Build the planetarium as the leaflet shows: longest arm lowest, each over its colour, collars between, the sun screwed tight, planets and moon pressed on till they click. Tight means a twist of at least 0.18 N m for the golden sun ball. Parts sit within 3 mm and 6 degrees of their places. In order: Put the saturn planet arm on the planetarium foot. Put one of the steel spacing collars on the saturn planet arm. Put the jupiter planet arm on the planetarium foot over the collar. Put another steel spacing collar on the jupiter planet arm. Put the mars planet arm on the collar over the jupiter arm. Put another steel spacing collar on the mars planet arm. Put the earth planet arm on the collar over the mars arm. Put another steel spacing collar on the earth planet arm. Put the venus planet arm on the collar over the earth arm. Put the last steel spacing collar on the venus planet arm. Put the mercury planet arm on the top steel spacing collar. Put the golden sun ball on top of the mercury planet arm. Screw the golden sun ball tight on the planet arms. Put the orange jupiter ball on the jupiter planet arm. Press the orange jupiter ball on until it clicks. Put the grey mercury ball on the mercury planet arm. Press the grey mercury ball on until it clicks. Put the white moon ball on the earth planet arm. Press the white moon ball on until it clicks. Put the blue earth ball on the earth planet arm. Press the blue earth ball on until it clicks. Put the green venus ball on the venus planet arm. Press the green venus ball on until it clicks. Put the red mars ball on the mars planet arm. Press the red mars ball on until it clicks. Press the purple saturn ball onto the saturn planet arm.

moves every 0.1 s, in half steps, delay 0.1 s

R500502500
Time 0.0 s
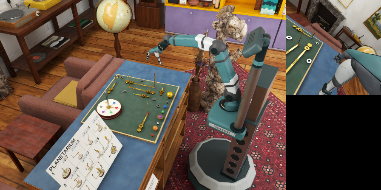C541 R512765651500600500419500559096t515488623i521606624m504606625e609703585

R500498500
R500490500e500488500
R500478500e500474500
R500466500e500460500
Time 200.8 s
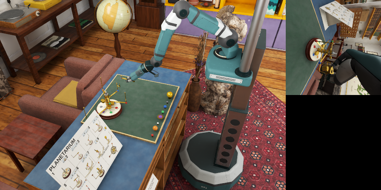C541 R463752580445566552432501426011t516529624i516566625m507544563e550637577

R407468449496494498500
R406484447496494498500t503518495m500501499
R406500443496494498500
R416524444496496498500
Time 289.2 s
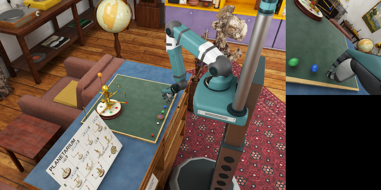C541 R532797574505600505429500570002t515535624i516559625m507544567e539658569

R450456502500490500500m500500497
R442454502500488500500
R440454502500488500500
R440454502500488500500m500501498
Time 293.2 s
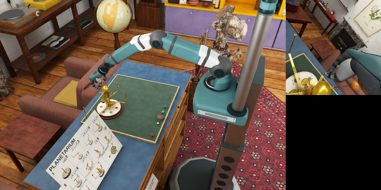C541 R416754563501600507403500523002t515535624i516559626m507545563e515656533

R500504498
R500508500
R500512500
R500514500
R500512500
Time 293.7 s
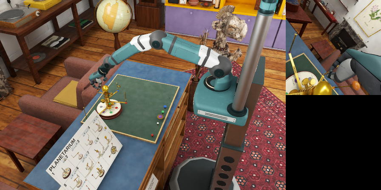C541 R416755563501600507403500523002t515535624i516559626m507545563e515657533

hold
hold
hold
Rt500504499i500496499
Rt500499500i500499500
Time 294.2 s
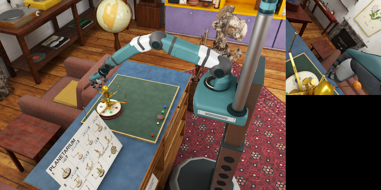C541 R416756563501600507403500523002t515535624i516559626m507545563e515658533

Rt500498500i500502500
Rt500496500i499504500
Rt500496500i499505500
Rm500500501
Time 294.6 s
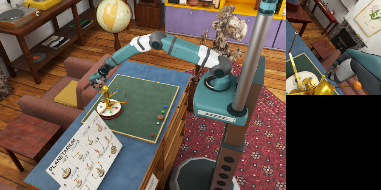C541 R416756563501600507403500523007t515532624i515562626m507545563e515658533

Ri500502500m500501503
Rm500499507
Rm500497506
Rm499498506
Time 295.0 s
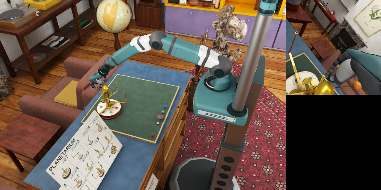C541 R416756563501600507403500523011t515529624i515565626m507545566e515658533

R500496500m499501503
R500486500m499501504
R500480502t500505500i500493500
R498482502
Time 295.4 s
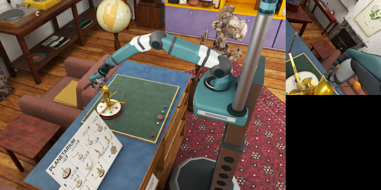C541 R416754563501600507403500523010t515529624i515565626m506544572e515656533

R498490504t501505500i501493500m500500501
R498498502t500501500i500497499
Rt501505499i501493498
Rt500503500i500499500
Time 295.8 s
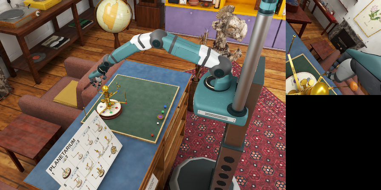C541 R415752564501600507403500523002t515534624i516558626m506544574e516655533

Rt500503499i500496499
Rt499503501i500498501
Rt500504500i501496500
Ri501497500
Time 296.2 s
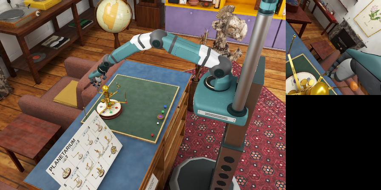C541 R415752564501600507403500523000t515538624i516554626m506544574e516656533

R500504500t500502499
R500508500t501505498i501494498m500500499
R500512500t501509497i501490497m500500497
R500514500t501507498i501492497
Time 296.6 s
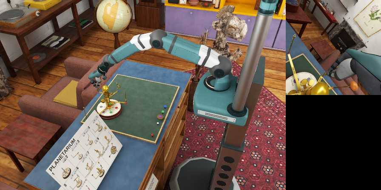C541 R415752564501600507403500523000t515540624i517552626m506544574e515656533

R500516500t500505499i500495498m500500497
R500520500t501510497i502490496m500500497
R500520502t501508499i501496499m500500497
R502520502t501508498
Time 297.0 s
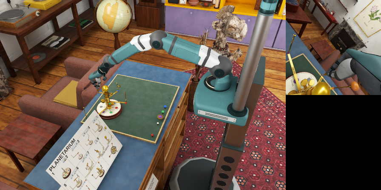C541 R415753564501600507403499523000t515539624i517549625m506544570e515657533

Rt501506499i500499500m501500500
R500520500t501508498i500496499m500500502
Rt501511497i501491497m500500501
R500510500t501513496i501489496m500500498
R500494502i502490496
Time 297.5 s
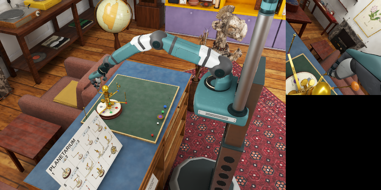C541 R415753563501600507403499523000t514541625i517551625m506544569e515657533

R504470498t501509497i501493497m500500497
R515440493t501503499i500499500m500500499
R539428481500498500500t501502499i499501500m500500501
R567434467t501498499i499506501m500500504
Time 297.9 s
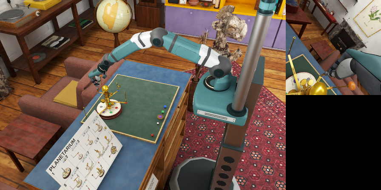C541 R417745563501600507403499523000t514540625i517550625m506544566e519647531

R589462454t501492500i498512501m500500506
R604498449500496498500t501491499i499512500m500500506
R612528448i499511500
R610548450t500496500i499506499
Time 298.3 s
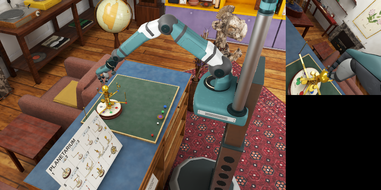C541 R433739555501600507402499522002t515534625i516558626m506544572e527632528

R608560454498498498500m500500501
R605568455
R603570457500498498500
R603574459500496498500
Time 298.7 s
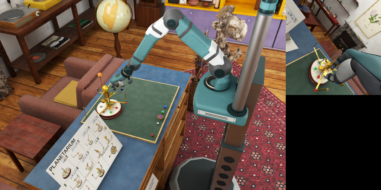C541 R458751544501600507402499520009t515530625i515564625m506544574e532626525

R601574461
R601574461
R599574461500498500500
R601576463
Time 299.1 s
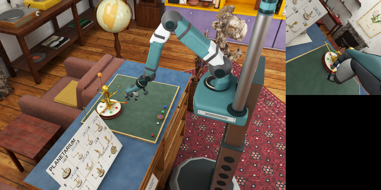C541 R479766535501600507402500518009t515530625i515564625m506544574e528630525

R601576463500498500500
R601574463
R597570467500498498500
R588566470500498498500
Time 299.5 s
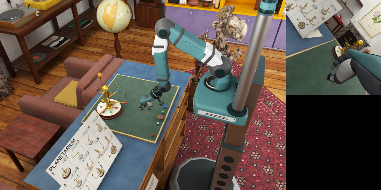C541 R500781528500600507401499516009t515530625i515564625m506544574e519644526

R570554477500498500500
R547538483500498500500
R527524490
hold
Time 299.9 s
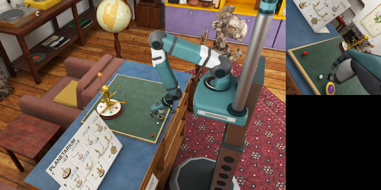C541 R513790523501600507401500515009t515530625i515564625m506544574e514656526

hold
hold
R500502500
R500504500
R500514500
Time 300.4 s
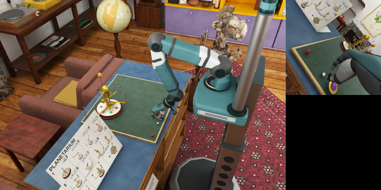C541 R514791523501600507401500515009t515530625i515564625m506544574e513656526

R500528500
R498538500
R498542500
R500538500
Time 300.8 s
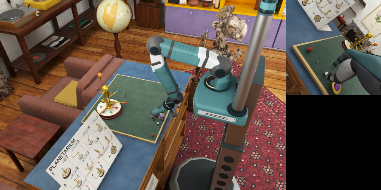C541 R513797523501600507401500515009t515530625i515564625m506544574e511663526

R502530500t500506500i500496500
R500518500
R500510500t500506500i500495500
Rt500506500i500495500
